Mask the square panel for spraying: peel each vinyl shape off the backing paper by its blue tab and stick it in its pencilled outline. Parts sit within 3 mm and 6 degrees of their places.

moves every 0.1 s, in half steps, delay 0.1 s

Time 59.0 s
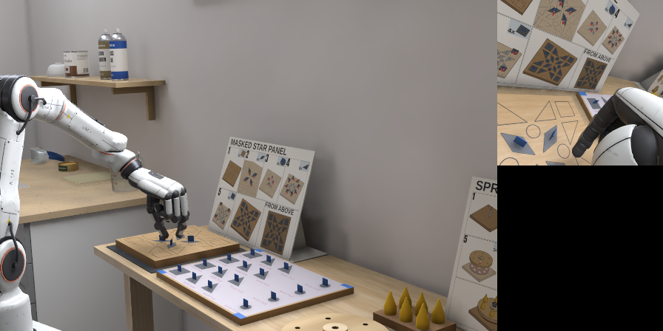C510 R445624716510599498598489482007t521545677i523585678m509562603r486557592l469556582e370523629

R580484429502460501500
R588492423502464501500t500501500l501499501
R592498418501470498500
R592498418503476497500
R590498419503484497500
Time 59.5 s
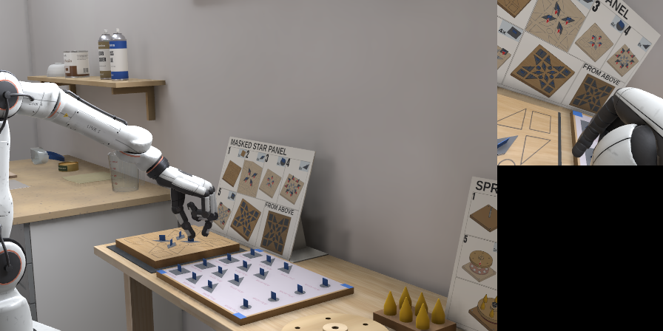C510 R466620698509600502598491518004t522548677i523585678m509562605r486557594l470555585e366520613

R592498421500490497500
R592498421500494497500
R592498421
R593498419500498497500
R593500419
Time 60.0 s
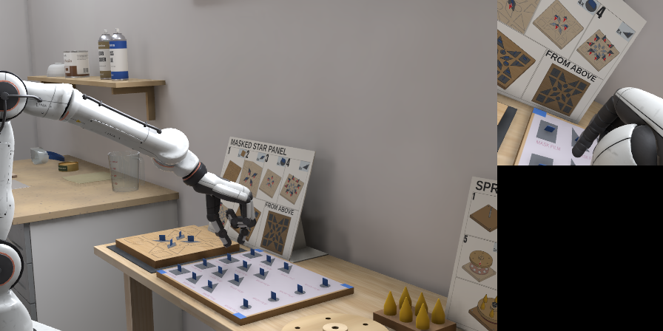C510 R491620677509600504595490528003t522549677i523585678m509562605r486557594l470555585e371521612

R593500419
R592500421500500497500
R593500419500498497500
R592502418501496498500
R589510421501496498500
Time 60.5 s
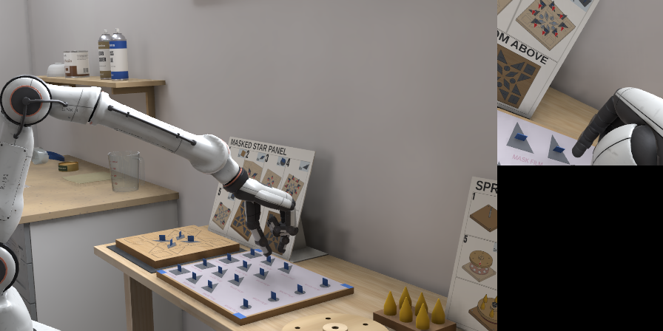C510 R516621656509599504595490530003t522549677i523585678m509562605r486557594l470555585e386524613

R588518423500494497500
R577524432500490497500
R564524444500486497500
R543518463500486497500
R525510477500488497500
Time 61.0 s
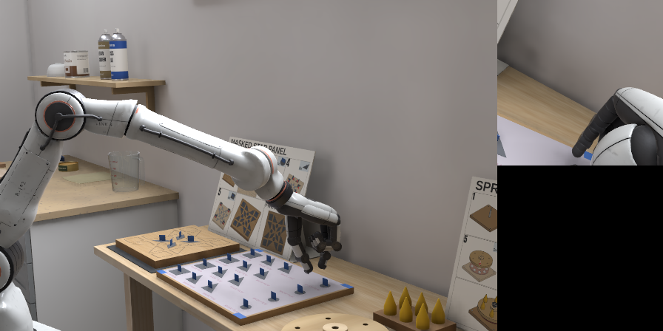C510 R538626637509600505592490539003t522549677i523585678m509562605r486557594l470555585e405532609

R511502491
hold
hold
hold
R497498500
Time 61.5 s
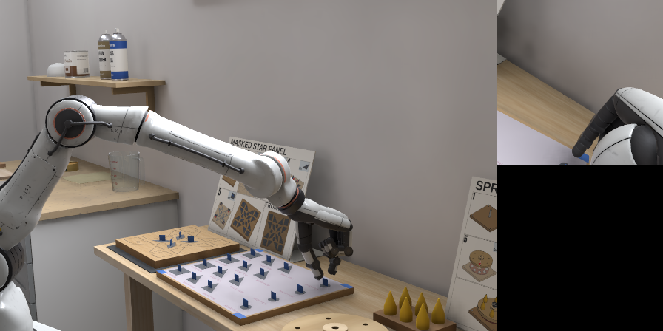C510 R541627634509599505589489544003t522549677i523585678m509562605r486557594l470555585e409535608

hold
R495498503
hold
hold
hold
R497506497t500506500i500495500
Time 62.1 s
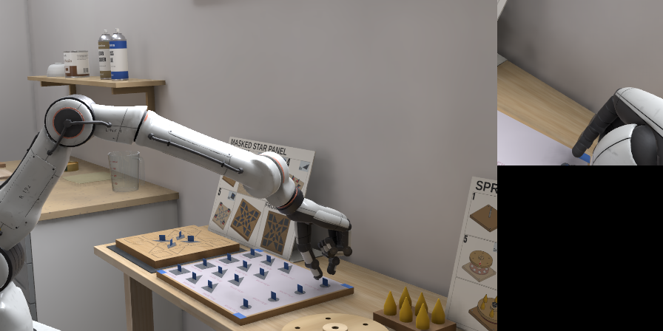C510 R541627634509599505589489544003t522549677i523585678m509562605r486557594l470555585e409534608

R497514495
R497516495t500506500i501494500
R498510496t500505500i501494500
R498504499t500505500i501494500
R497500500t500503499i500497499
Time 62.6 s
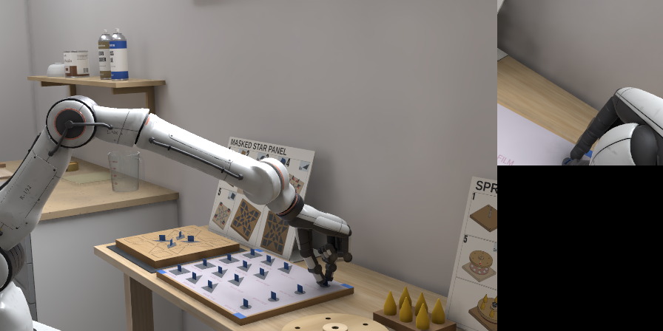C510 R541631633509599505589489544000t522556677i523578679m509562605r486557594l470555585e410535607

Rt500506497i501494497m500499498r500500498l500501498
Rt501510496i502490496m500499495r500500496l501500496
Rr500500496l501501496
Rm500500495r500500496l501501496
R497496500m500500495r500500496l501501496
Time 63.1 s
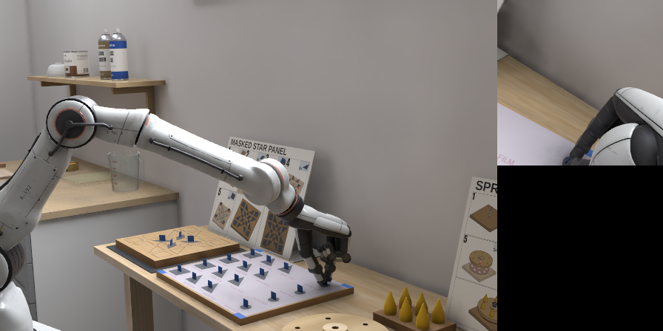C510 R541631633509599505589489544000t522558676i524576678m509561601r486557590l470556581e410535607

R497494500i501491497r500501496
R497488500m500500496r500501496l500501497
R497480500m500500496r500501496l500501497
R489468509
R476458522m500501496r500501496l500501497
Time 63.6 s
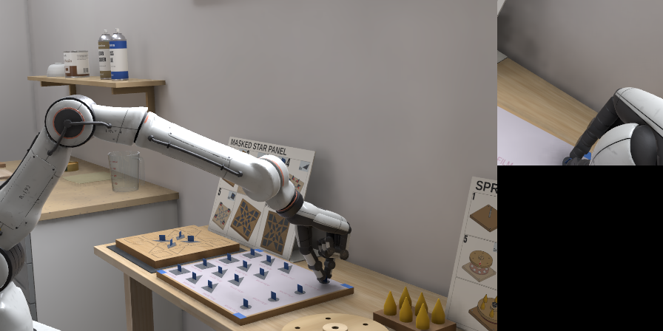C510 R541628634509599505589489543000t522558676i524575678m509562593r486558583l470558575e409535607

R453458542
R432468560500500500500
R415482577m500501498r499502499l500501499
R407492584
R404498587
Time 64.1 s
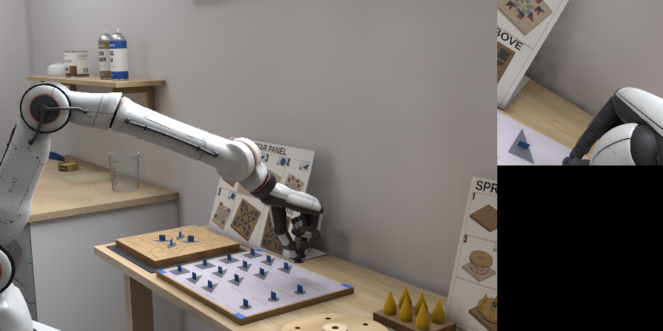C510 R525620649510599506589488543000t522558676i524575678m509563589r486560580l469559572e396527611

R406498588
R409498585
R416498576
R427500566
R432498563
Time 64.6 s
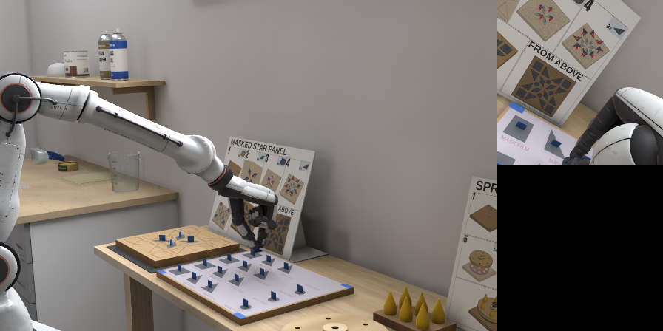C510 R503620669511599505589488543000t522558676i524575678m509564589r486560580l469560572e378522613

R438498557
R438498557
R438498557
R436498559
R432500563
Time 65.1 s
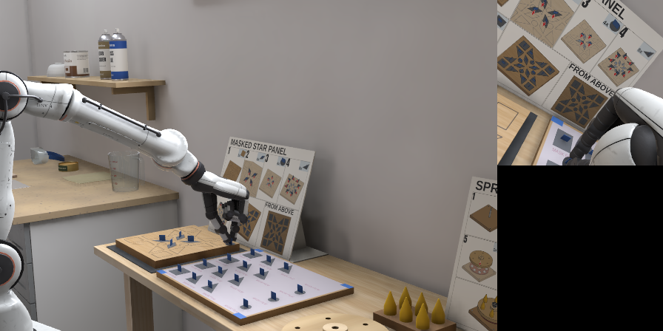C510 R484620688510599505589489544000t522558676i524575678m509564589r486560580l469560572e370521612

R427502569
R422506573
R415508577
R419510576
R426512568
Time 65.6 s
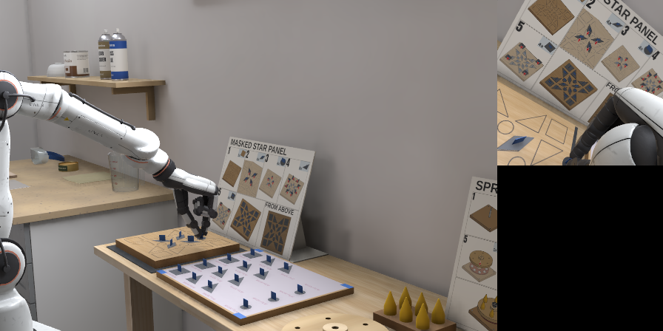C510 R463621707510599505589489544000t522558676i524575678m509564589r486560580l469560572e367520613

R443510551
R462506535
R482502518
R495500503
hold
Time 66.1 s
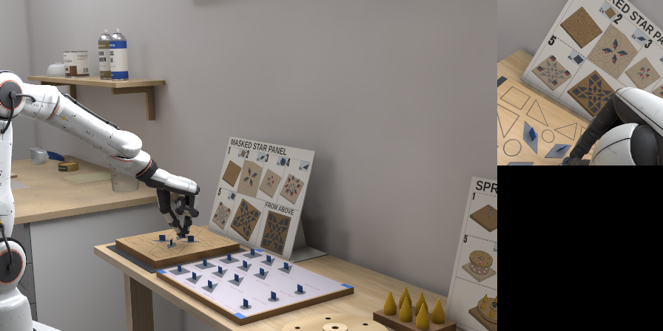C510 R452623718510599505589489543000t522558676i524575678m509564589r486560580l469560572e367521616

hold
R501498498502500501500
hold
R500506497502496501500
R500516494502490501500
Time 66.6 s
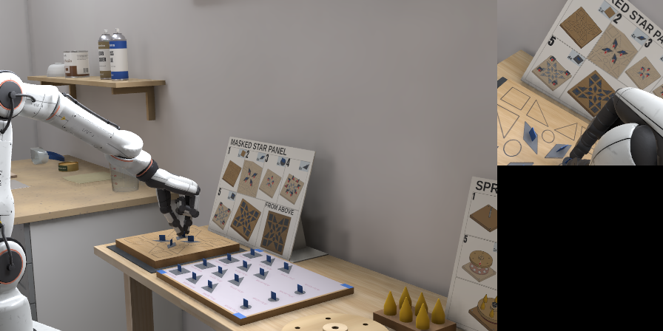C510 R452623718509599506589489544000t522558676i524575678m509564589r486560580l469560572e367521616

R502520494502490501500
R501518496502494501500
R500516497502496501500
R500512497
R500506497
